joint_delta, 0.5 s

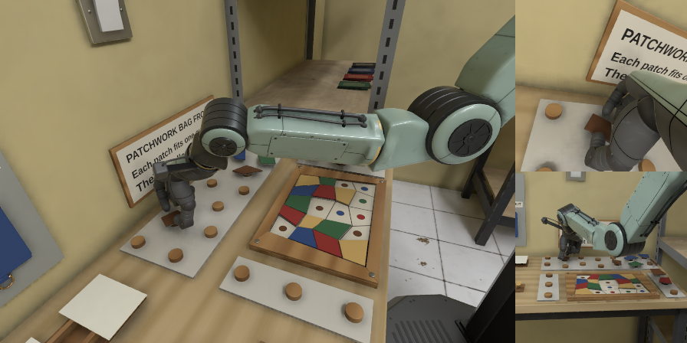R joints -2 30 69 -24 -66 59, 795 -37 7, 18 12 -98, 65 -76 3, 20, tips 22 29 129, 23 83 130, 8 52 90, -13 48 79. Torso joints 690. Base. Camera 606 403 384, 2 -85 -53, -100 1 -4

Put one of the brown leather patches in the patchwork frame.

R500500493498507504493t500505500i501494500m500499499r500500500 B500500500
